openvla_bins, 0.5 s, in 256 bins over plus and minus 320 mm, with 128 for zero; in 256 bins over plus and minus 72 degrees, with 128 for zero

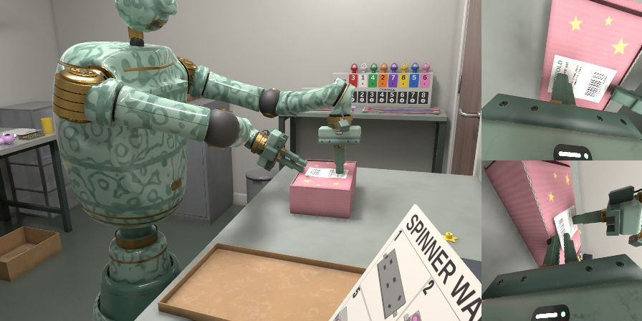R 177 15 1190, 86 48 -17, 38 -84 -39, 10. L 281 25 1157, 5 98 19, -94 -2 33, 0. Base. Camera 451, -4 -96 -28

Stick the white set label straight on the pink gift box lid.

115 127 99 131 111 138 46 119 121 129 128 128 128 1 128 128 128
